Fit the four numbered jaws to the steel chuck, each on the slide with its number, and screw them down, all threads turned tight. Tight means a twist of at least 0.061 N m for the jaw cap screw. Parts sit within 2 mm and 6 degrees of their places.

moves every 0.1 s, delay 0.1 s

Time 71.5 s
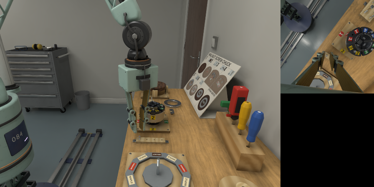C522 R497596397500600501589500546023e436412404

hold
R500500500
hold
hold
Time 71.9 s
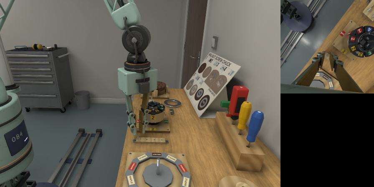C522 R497597397500600500589500546023e436412405

R500499500
hold
hold
hold
R500503500500500500495
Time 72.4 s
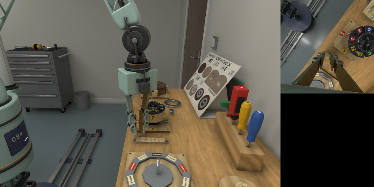C522 R497597397500600500589500546023e436412405

R500506500
R500508500
R500507500
R500506500
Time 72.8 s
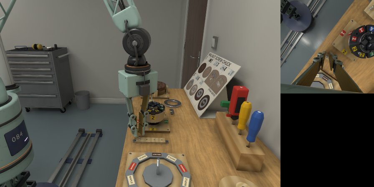C522 R497600397500600500589500546018e437413405

R500505500
hold
hold
R500500500500500500482
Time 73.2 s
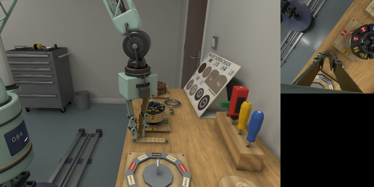C522 R497601397500600500589500546018e439414404

hold
hold
hold
hold
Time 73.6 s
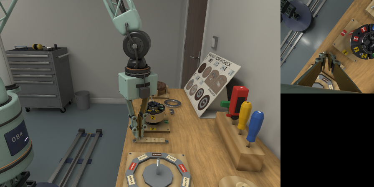C522 R497601397500600500589500546007e439414404

hold
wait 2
R500490500
R500481500500499500500
R500474504500496500500
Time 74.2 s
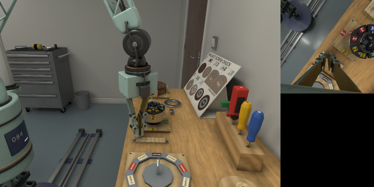C522 R497597397500600500589500546006e436412405

R501474510500492500500
R502471521500482501500
R503469532500472500500
R504467539500467501500
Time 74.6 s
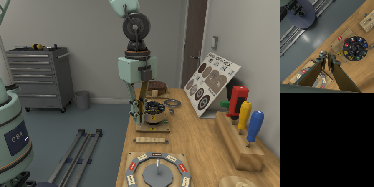C522 R498585405501600500574500568006e428405411

R504465540500466501500
R504469540501465501500
R504477539502466501500
R503495530502473500500
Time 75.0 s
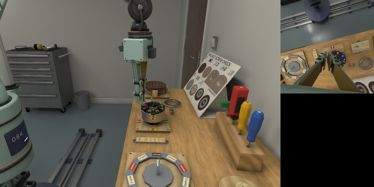C522 R499571423500600499530501595006e420400421

R503511520502482500500
R502519510502491500500
R501517503501497500500
R500510500
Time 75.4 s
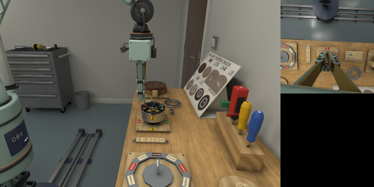C522 R500576428500600500513500599006e423402424

hold
hold
hold
hold
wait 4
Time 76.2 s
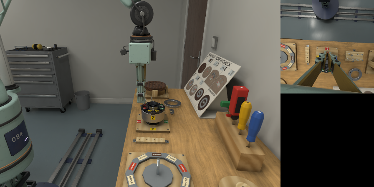C522 R500578428500600500513500599006e425403424

R500502500
R499504500
R500506500
R500506500
R500506500
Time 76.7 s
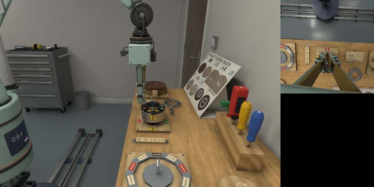C522 R500580428500600500513500599006e426404424

R500506500
R500505500
R500504500
R500503500
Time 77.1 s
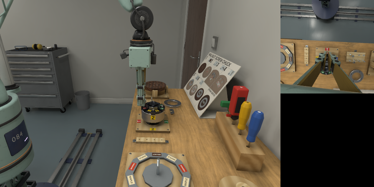C522 R500582428500600500513500599006e428405424

R500502500
R500502500
hold
hold
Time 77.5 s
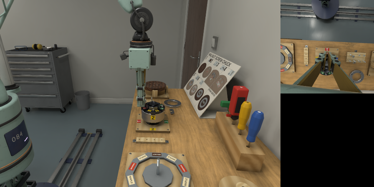C522 R500583428500600500513500599006e428405424

R500501500500500500510
R500501500500500500509
hold
hold
hold
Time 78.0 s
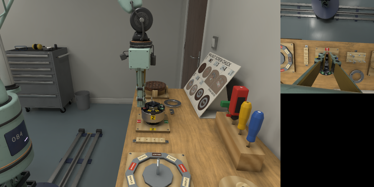C522 R500583428500600500513500599016e428405424

hold
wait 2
R501490499
R503480498500501500534
R513477490500507500500
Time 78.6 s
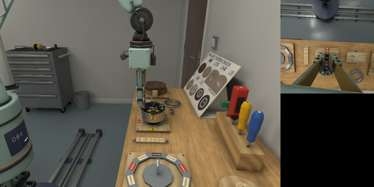C522 R501580428500600500513500599016e425403424

R526483482500513500500
R537487475500518501500
R541486471500520501500
R543487469500521500500
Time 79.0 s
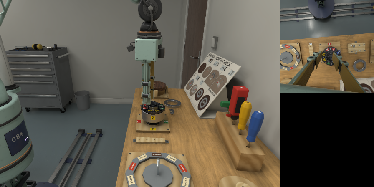C522 R512572420499600500534500594050e429406418

R542488470500521499500
R542487470499521498500
R543488469499521499500
R543487470499521499500
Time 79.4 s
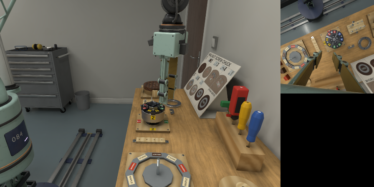C522 R530566407499600501561500579050e438413411

R543488470499521498500
R542487470498521498500
R543487469498521498500
R544489470499521498500
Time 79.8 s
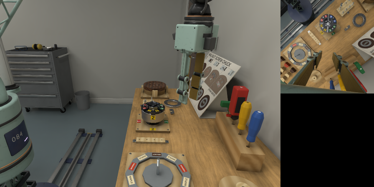C522 R549560394499600501583501556050e447422404

R543489470499521498500
R543490469499521499500
R544492470499521499500
R544494469499521498500
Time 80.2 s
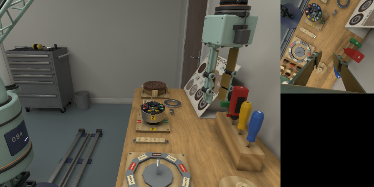C522 R567555381498600501596502527050e459437397

R543494470499521498500
R540494473499519498500
R534497477499516498500
R522504485499510498500
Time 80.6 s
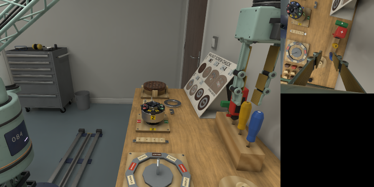C522 R584551368498600501600502497050e471457390

R511511493499505498500
hold
R501502500
R501500500
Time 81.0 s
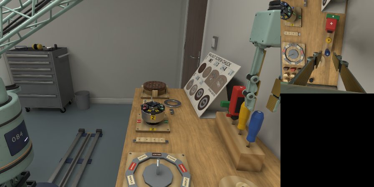C522 R588554365499600501600501490050e473462389

hold
hold
hold
hold
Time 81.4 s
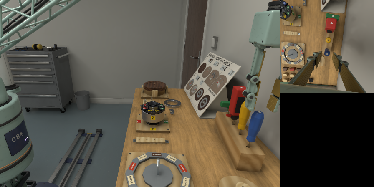C522 R588554365500600500600500490050e473461389

hold
hold
R500506500499500501494
R500513501499500503500
R501520501
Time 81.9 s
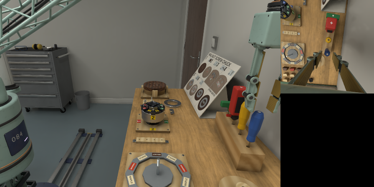C522 R588556365499600499600501490048e473461389

R500522500
R499522499
R500524499
R499522499
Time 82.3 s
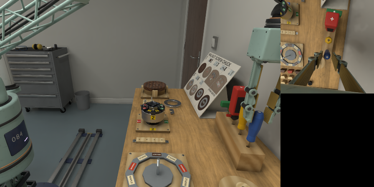C522 R588567365497600499599503490044e476467389

R499516500
R500508500
hold
R500499500
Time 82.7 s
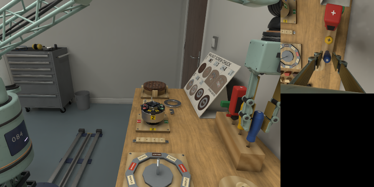C522 R588572365497600499599503490044e476467389

R500499500500500500460
R500500500500500500460
R500500500500500500460
R500499500500500500460
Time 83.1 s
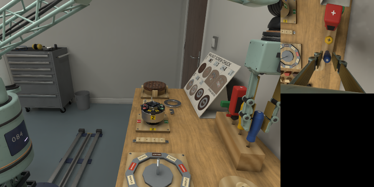C522 R588571365497600499599503490031e476467389

R500500500500500500469
hold
hold
R501501500
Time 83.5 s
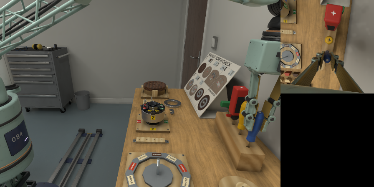C522 R588571365497600499599503490025e476467389

R501502500
hold
R500502500
hold
